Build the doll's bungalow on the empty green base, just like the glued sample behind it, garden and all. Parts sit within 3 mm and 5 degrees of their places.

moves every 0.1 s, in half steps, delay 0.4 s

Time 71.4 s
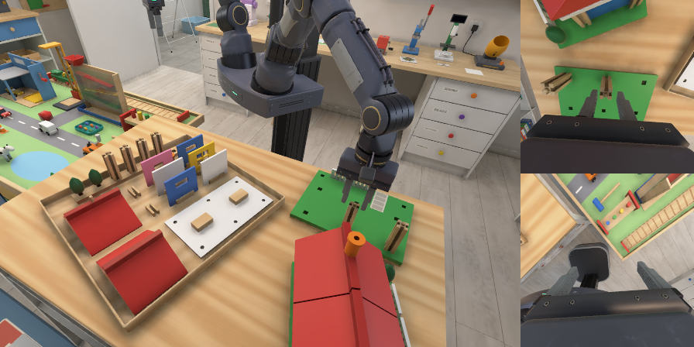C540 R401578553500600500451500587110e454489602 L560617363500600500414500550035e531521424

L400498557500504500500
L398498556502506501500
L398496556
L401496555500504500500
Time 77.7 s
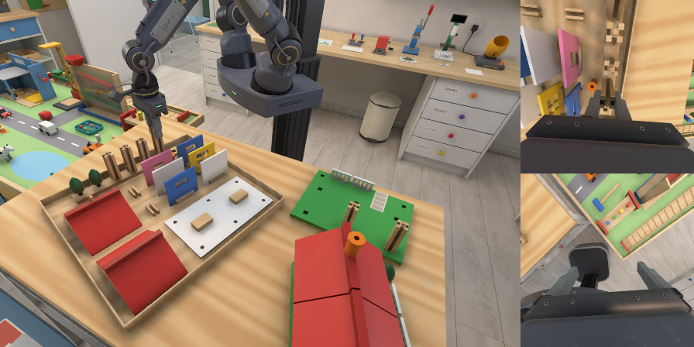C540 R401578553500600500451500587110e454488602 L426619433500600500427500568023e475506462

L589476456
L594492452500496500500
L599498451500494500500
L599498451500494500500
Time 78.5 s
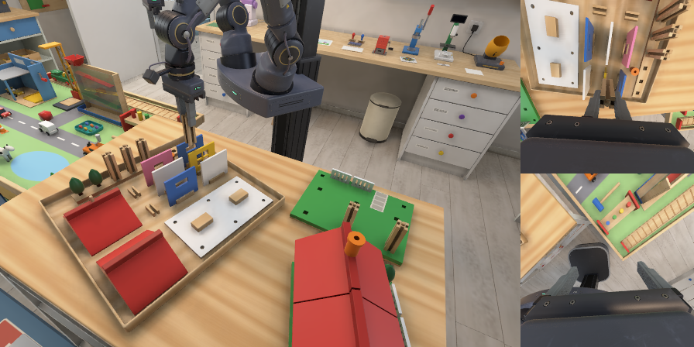C540 R401578553500600500451500587110e454488602 L458601417500600500423500563023e503494459

L596516452498494499500
L596518452500494500500
L596516452500496500500
L597516450500496500500
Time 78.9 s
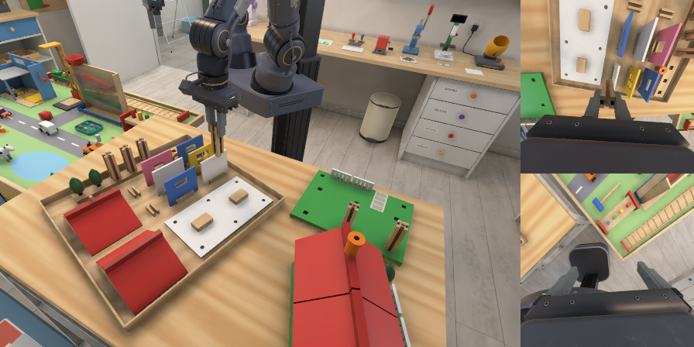C540 R401578553500600500451500587110e454488602 L478602406500600501420499560023e512493456

L594516453500494500500
L594516453498494499500
L598516453498494499500
L596516454498494499500
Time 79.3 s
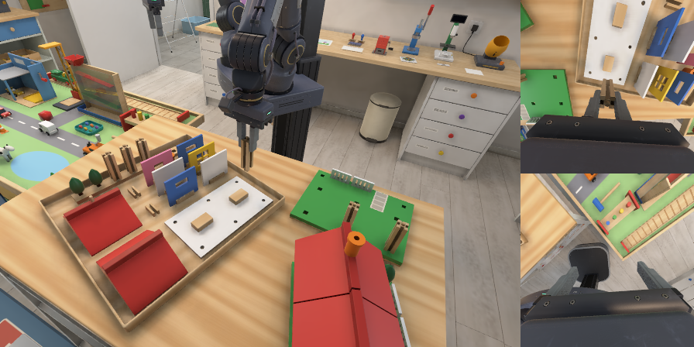C540 R401578553500600500451500587110e454488602 L499605396500600500418500557023e516495452

L589516456500494500500
L578520462500496500500
L556532474
L531542486498498499500
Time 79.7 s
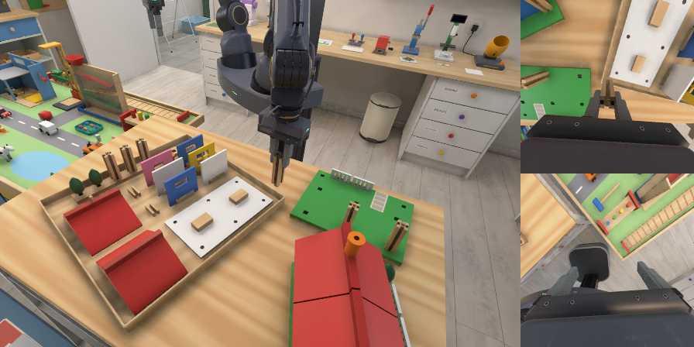C540 R401578553500600500451500587110e454488602 L519609385500600500415500553023e519499445

L512536496
L504526501
L501512503
hold
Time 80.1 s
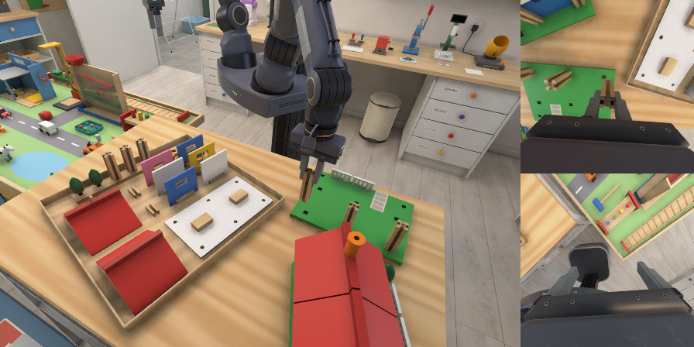C540 R401578553500600500451500587110e454488602 L536615377499600501414499551023e522507436

hold
hold
hold
hold
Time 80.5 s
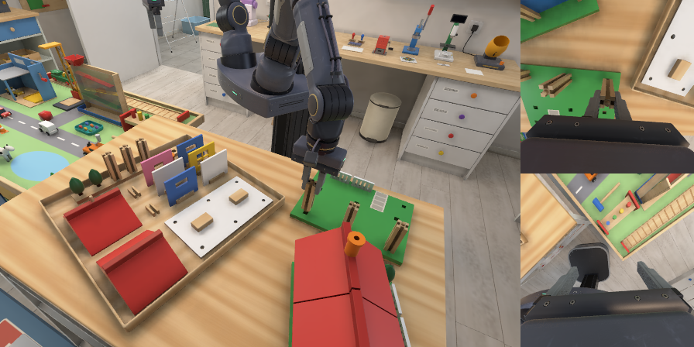C540 R401578553500600500451500587110e454488602 L537621376500600500413500550023e522510432

L499496504
hold
hold
hold
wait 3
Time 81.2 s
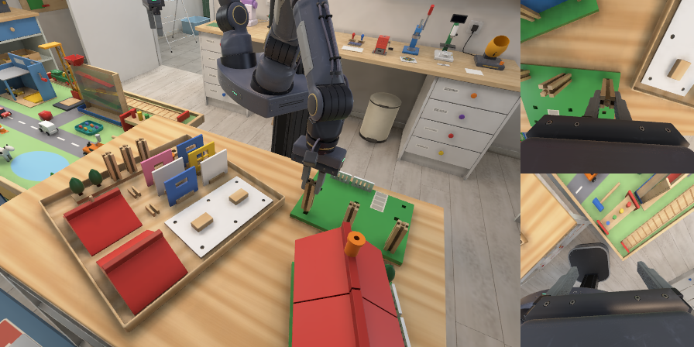C540 R401578553500600500451500587110e454488602 L537621376500600500413500550023e522510433

L501504503
L501508503
L501508503e489508494
L501508503e489506494
L501508503501502498500e496506494
L501508503
L501510503500500500500
L501512503
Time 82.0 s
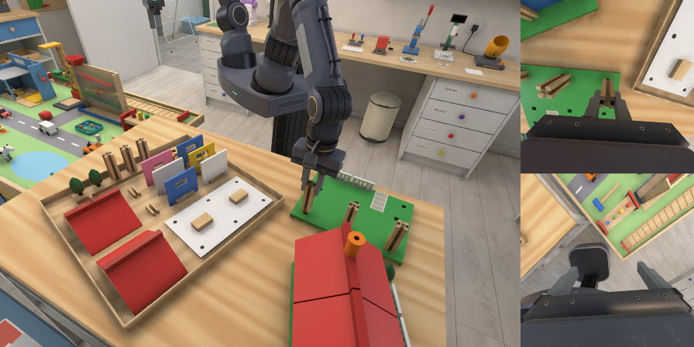C540 R401578553500600500451500587110e454489602 L537622376500600500413500550023e521511432

L501510503
L501508503
hold
hold
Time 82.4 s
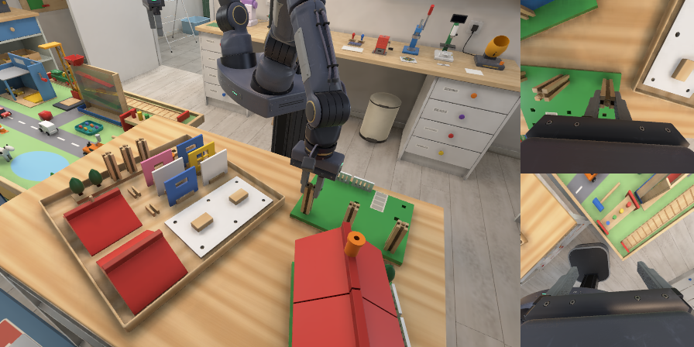C540 R401578553500600500451500587110e454488602 L537625376501600500414500551023e521512431

hold
L502502501500500500512
hold
hold
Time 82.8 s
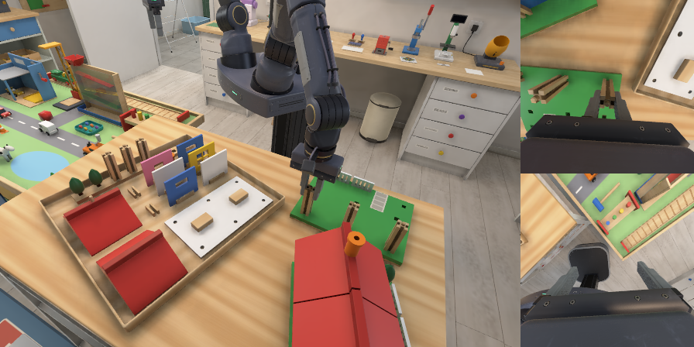C540 R401578553500600500451500587110e454488602 L537626376500600500414500550023e521513430

hold
hold
L501500503
hold
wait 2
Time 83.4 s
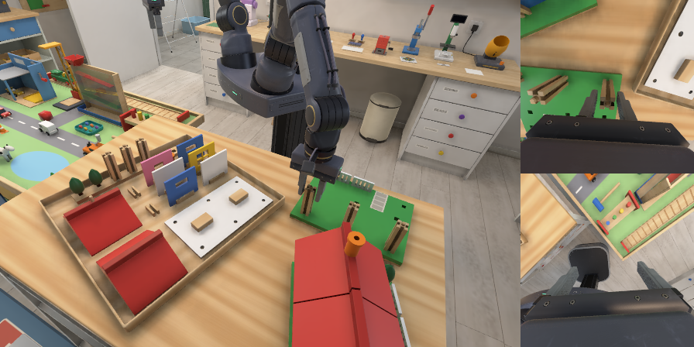C540 R401578553500600500451500587110e454488602 L537627376501600500414500551035e521513430

L501478503
L501456503
L501434503
L495420502
L474424512
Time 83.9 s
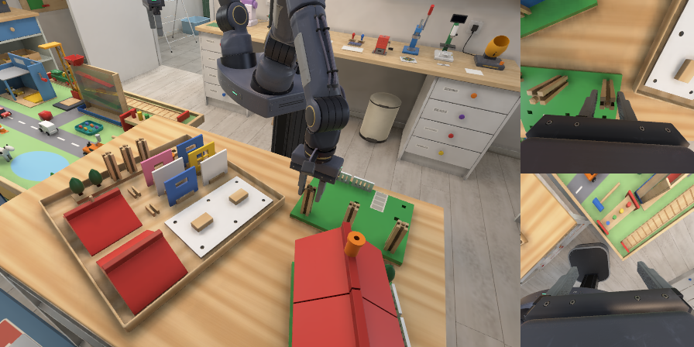C540 R401578553500600500451500587110e454488602 L537627376501600500414500551035e521513430

L449442524500502500500
L421468535500504500500
L405488540500506500500
L397498543500506500500
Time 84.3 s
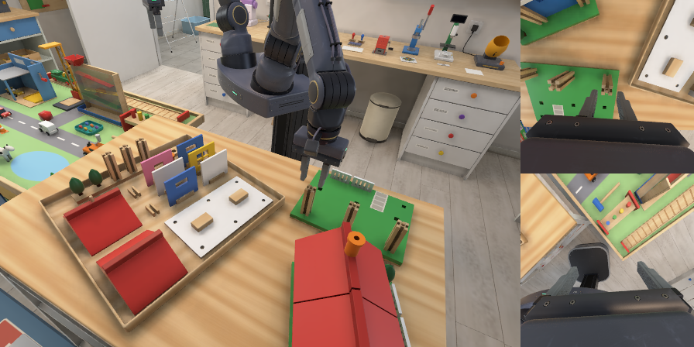C540 R401578553500600500451500587110e454488602 L536612377500600500414500550035e522507436

L396500545500506500500
L396500545500506500500
L394498544
L397498543499504502500
